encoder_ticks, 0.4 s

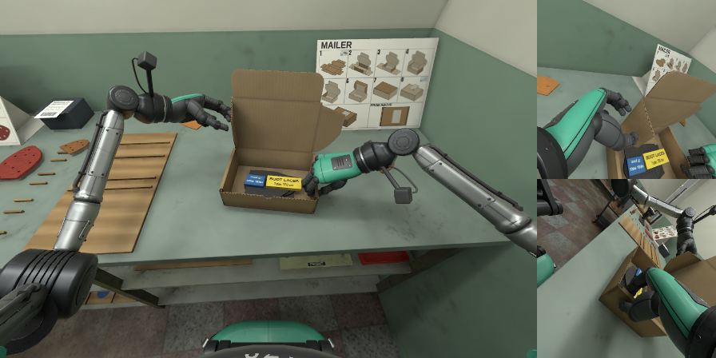R joints 36 51 -37 108 92 -65 -61, 445 -124 58, 15 17 -97, -2 99 17, 3, tips 15 39 123, 19 57 125, 6 56 124, -10 43 56, -22 42 51. L joints 39 24 -10 89 72 -70 33, 591 111 176, -12 -86 -50, -99 8 10, 41, tips 15 -19 125, 24 -74 125, 7 -74 125, -10 -41 66, -21 -39 59. Torso joints 257. Base. Head 0 43. Camera 128 0 486, 65 0 -76, 0 -100 0
2455,2632,1628,3280,3100,1303,1354,3,15,39,123,19,57,125,6,56,124,-10,43,56,-22,42,51,2486,2321,1931,3066,2864,1253,2426,41,15,-19,125,24,-74,125,7,-74,125,-10,-41,66,-21,-39,59,257,0,0,2048,2048,2542

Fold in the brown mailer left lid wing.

2451,2627,1623,3272,3097,1305,1348,0,20,74,104,19,37,115,5,37,112,-10,43,55,-21,42,51,2479,2355,1971,3045,2911,1224,2382,40,15,-20,125,24,-74,125,7,-75,125,-10,-41,67,-21,-39,60,257,0,0,2048,2048,2543
